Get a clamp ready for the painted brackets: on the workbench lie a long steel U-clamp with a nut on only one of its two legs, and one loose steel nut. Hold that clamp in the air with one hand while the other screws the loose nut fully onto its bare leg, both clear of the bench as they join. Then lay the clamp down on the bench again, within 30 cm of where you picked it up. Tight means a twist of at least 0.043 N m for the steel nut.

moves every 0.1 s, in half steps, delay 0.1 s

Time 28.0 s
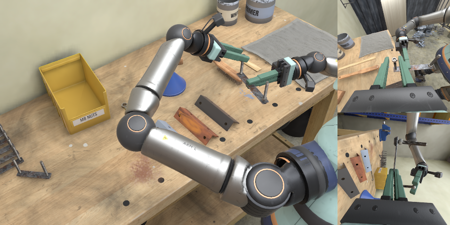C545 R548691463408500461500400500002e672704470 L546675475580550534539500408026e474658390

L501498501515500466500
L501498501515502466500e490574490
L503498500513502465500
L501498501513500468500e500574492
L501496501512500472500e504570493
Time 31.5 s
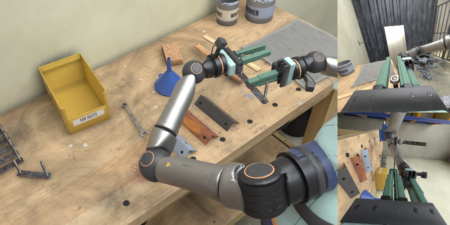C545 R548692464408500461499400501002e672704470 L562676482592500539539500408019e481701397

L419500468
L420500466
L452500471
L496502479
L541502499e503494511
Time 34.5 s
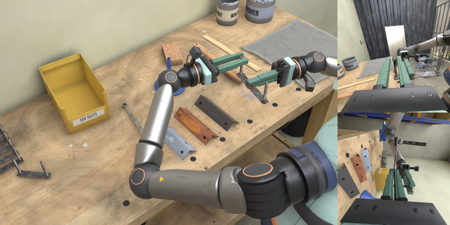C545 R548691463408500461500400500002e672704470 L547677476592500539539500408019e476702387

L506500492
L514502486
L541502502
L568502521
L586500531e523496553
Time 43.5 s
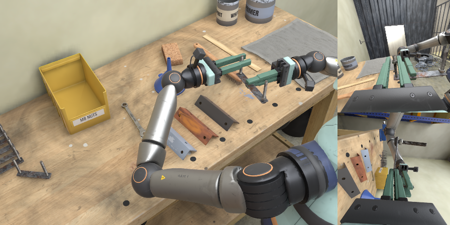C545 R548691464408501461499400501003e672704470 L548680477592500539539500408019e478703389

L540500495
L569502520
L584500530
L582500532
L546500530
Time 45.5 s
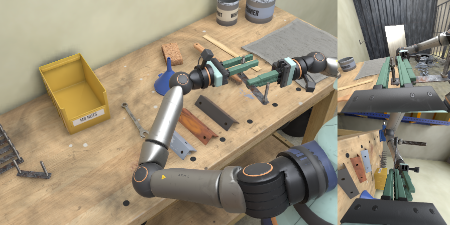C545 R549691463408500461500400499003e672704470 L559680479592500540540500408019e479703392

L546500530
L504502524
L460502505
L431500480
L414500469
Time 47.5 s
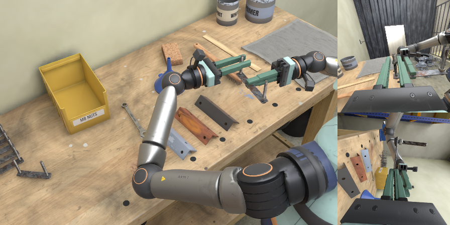C545 R548691463408501461499400500003e672704470 L548681476592500540540500408018e477703386

L540500495
L568500518
L586500531
L583502531
L549500531
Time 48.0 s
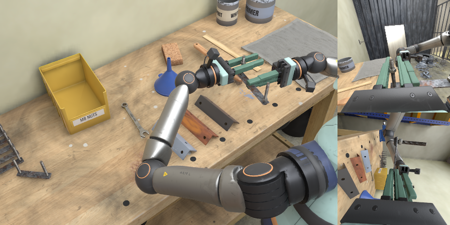C545 R549691463408500461500400499003e672704470 L561681480592500540540500408019e479704392

L505500526
L460500505
L431500480
L414500469
L417500466e473492449
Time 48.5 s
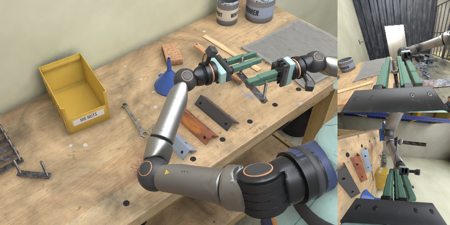C545 R548691464408501462499400501003e671704470 L554681479592500539539500408019e479704391

L452502468
L498502475
L541500496
L568500518
L584500530
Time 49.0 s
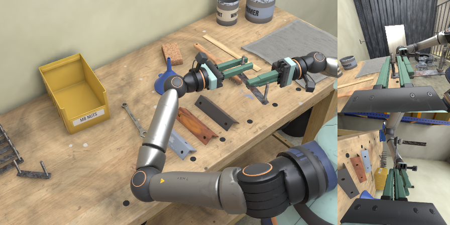C545 R549691463408500461500400499003e672704470 L554681477592500540540500408019e478704389

L582500532
L549500531
L504500524
L459500504
L431500480
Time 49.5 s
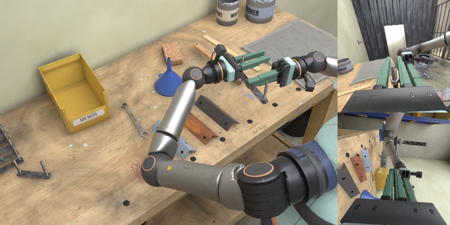C545 R548691464408500462499400501002e672704470 L562681483592500539539500408019e482704396

L417500466e468494447
L420500463
L449498477
hold
L497500500
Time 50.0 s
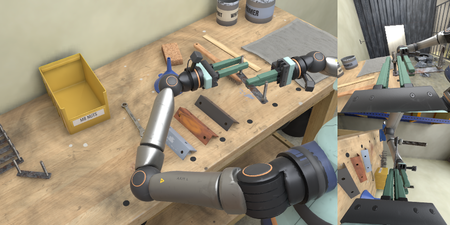C545 R548691463408500461499400500002e672704470 L547681476592500539539500408019e477703386

hold
L499500499
L504500490
L516502485
L542502501
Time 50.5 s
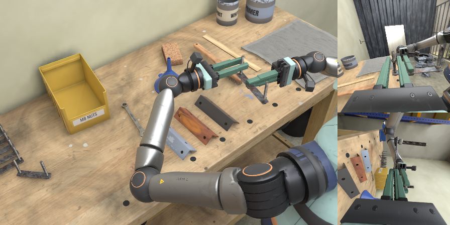C545 R548691463408500461500400500002e672704470 L548681474592500540540500408019e476704385

L569502520
L586500531
L583500531
L548500529
L505502526
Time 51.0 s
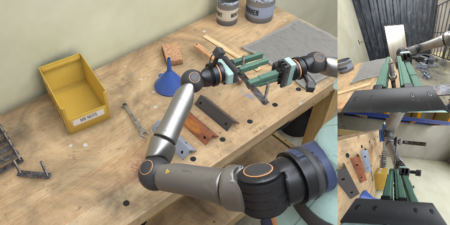C545 R549691463408500461500400500003e672705470 L564681481592500539539500408019e481704395

L460502505
L431500480
L414500469e470492449
L420500466
L455500468
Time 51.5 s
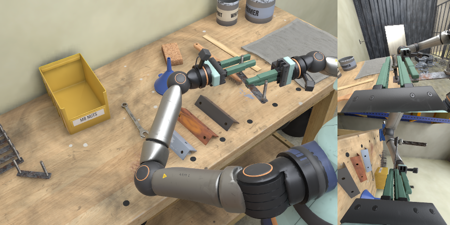C545 R548691464408501462499400501003e671704470 L551682478592500539539500408019e479704391

L498500475
L541500496
L568502518
L584502530
L583500531
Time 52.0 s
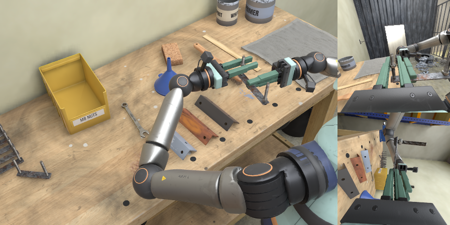C545 R549691463408500461500400499003e672704470 L557682478592500540540500408019e478704388

L549500531
L505500526
L460502505
L430500482
L414500469
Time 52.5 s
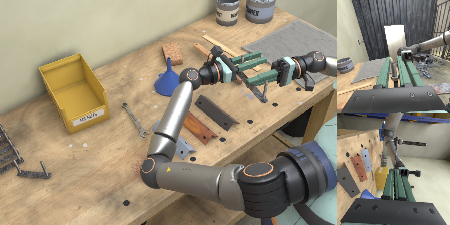C545 R548691464408500462499400501003e671704470 L558682481592500539539500408019e481705394

L417500466e473492449
L452502468
L496502473
L543500495
L569500520
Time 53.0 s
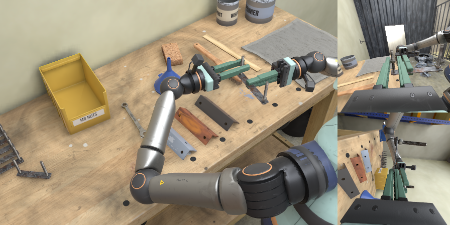C545 R548691463408500461500400500002e672704470 L549682475592500540540500408019e477704385

L586502531
L581502532
L546500530
L504500524
L460500505
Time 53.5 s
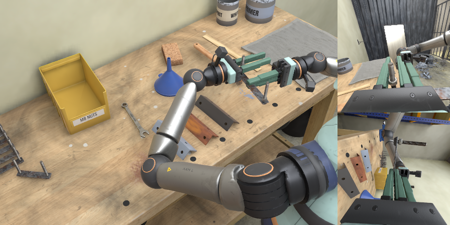C545 R548691464408500461500400500003e672704470 L564683483592500539539500408019e483705397

L431500480
L414500469e470494449
L417500466e471490450
L452500468
L498502475
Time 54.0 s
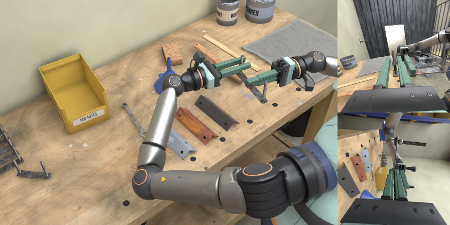C545 R548691463408501461499400500003e671704470 L548683476592500540540500408018e477704386

L540500495
L568502518
L587502530
L583500531
L548500529
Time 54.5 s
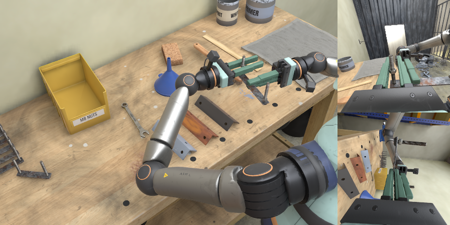C545 R549691463408500461500400500003e672704470 L563683480592500540540500408019e481705394

L505500526
L460500505
L431500480
L414500466
L417500463e470492443
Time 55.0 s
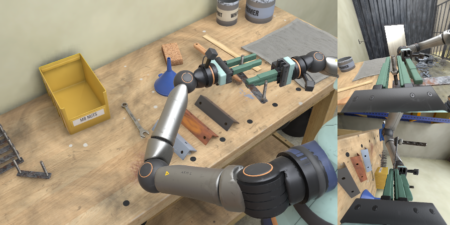C545 R548691464408500462499400501003e671704470 L553683479592500539539500408019e479705390

L448500475
L480498491
hold
hold
L504500490
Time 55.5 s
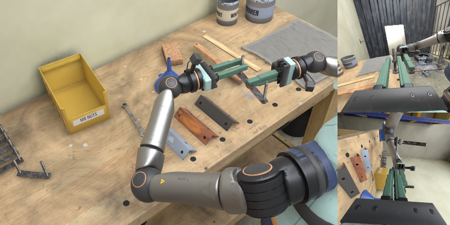C545 R548691463408500461500400500002e671704470 L547683476592500539539500408019e477704386

L516502485
L542502501
L569502520
L586502531
L584502533
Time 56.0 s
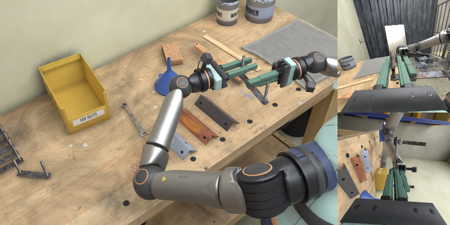C545 R549691463408500461500400500003e672704470 L559683479592500540540500408019e480705391

L548500529
L504500524
L460500505
L432500482
L414502469
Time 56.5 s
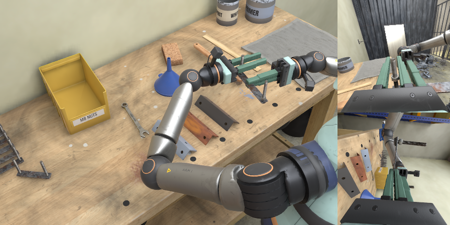C545 R548691464408500462499400501002e671704470 L560683482592500539539500408019e482705396

L417502466e473492449
L454502470
L496500473
L541500494
L569502520
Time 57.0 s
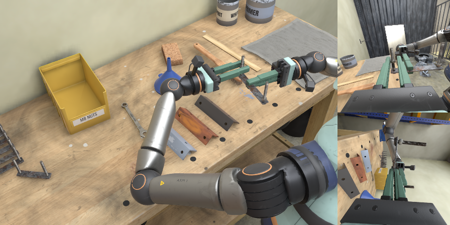C545 R549691463408500461500400500003e672704470 L550684475592500540540500408019e477705385

L586502531
L581502532
L548500529
L505500526
L460500505
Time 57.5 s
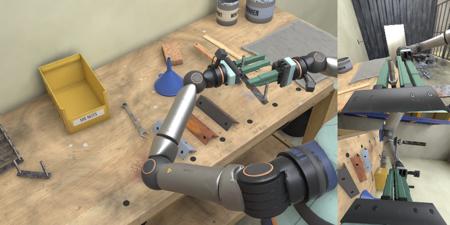C545 R548691464408500461500400500002e672704470 L564684483592500539539500408019e483706397

L431500480
L414502469
L419502468e471490450
L454502470e478492460
L495500474
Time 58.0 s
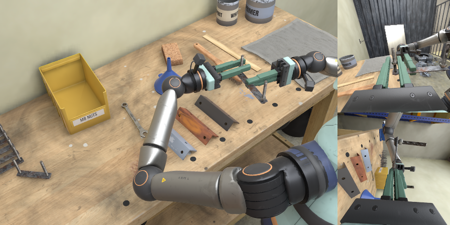C545 R548691463408500461499400500002e671704470 L548684476592500540540500408018e477705386

L540500495
L569500520
L587502530
L583502531
L548502529
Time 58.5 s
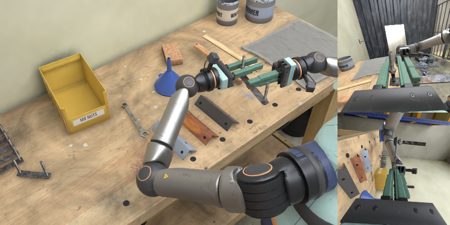C545 R549691463408500461500400500003e672705470 L563685480592500540540500408019e482706394

L505502526
L460500505
L431500480
L414500469
L419502468e474492450
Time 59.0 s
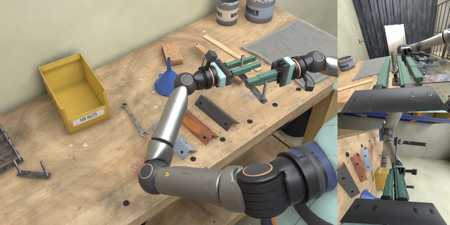C545 R548691464408500462499400501003e671704470 L556685480592500539539500408019e481706393

L454502470
L496502473
L540502495
L568502518
L587502530
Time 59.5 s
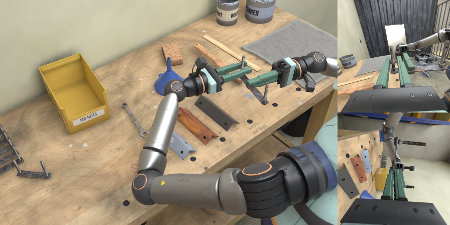C545 R549691463408500461500400500003e672704470 L554685477592500540540500408019e479706388

L583500531
L549500531
L505500526
L460500505
L431498480
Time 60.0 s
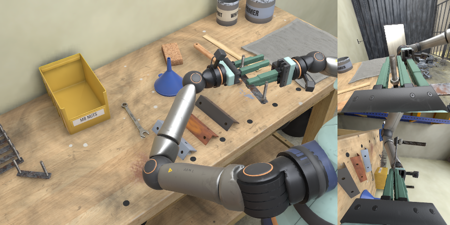C545 R548691464408500462499400501002e671704470 L562685483592500539539500408019e483707395

L414500466e468492447
L419500465
L447500476
hold
hold
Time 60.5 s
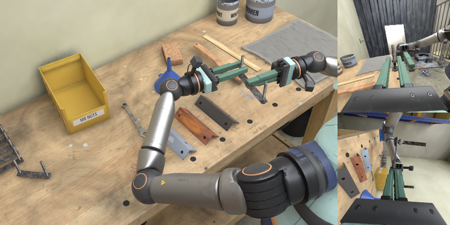C545 R548691463408500461499400500002e671704470 L547685476592500539539500408019e478705386

hold
L503500492
L514502486
L541502499
L568502518
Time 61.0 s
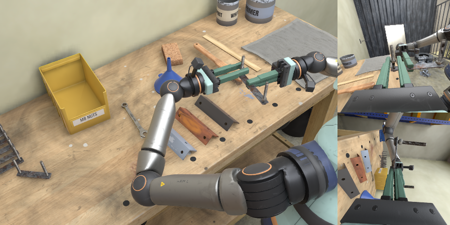C545 R549691463408500461500400500002e672704470 L550686475592500540540500408019e478706385

L583500528
L580500531
L545500529
L505500526
L462502506
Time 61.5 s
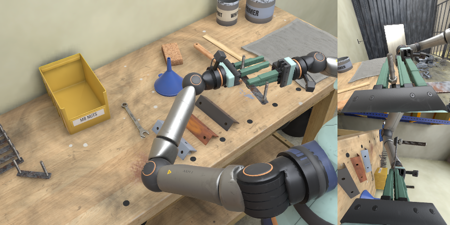C545 R548691464408500461500400500002e672704470 L564686483592500539539500408019e483707396

L434500483
L416502470e470492451
L420500469
L454500470
L498500475
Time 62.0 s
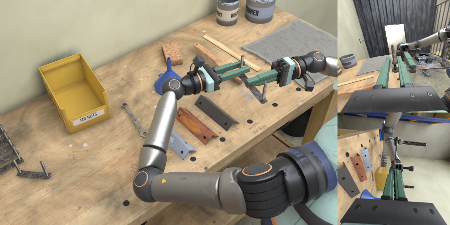C545 R548691463408500461499400500002e671704470 L547686476592500540540500408018e477706385

L540502495
L566502517
L583500528
L580500531
L546500530
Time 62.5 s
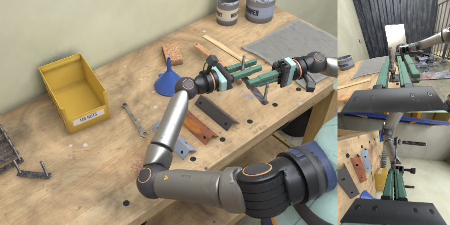C545 R549691463408500461500400500003e672705470 L560686479592500540540500408019e480707390

L504502524
L460502505
L434500483
L417500472
L420500469e473490451
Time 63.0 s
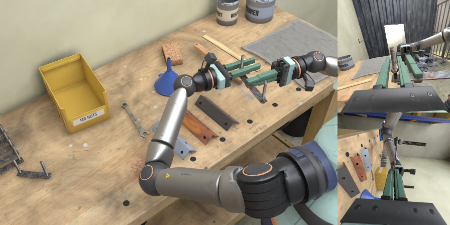C545 R548691464408500462499400500003e671704470 L555687480592500539539500408019e481707392

L454502470
L495500474
L540500495
L568500518
L583502528
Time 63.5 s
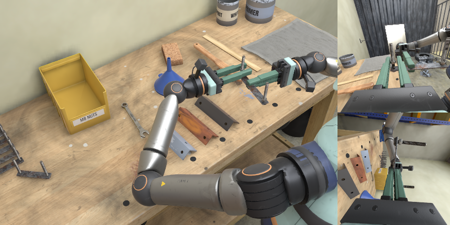C545 R549691463408500461500400500003e672704470 L552687476592500540540500408019e478706385

L579502530
L545500529
L504500524
L460500505
L434500483
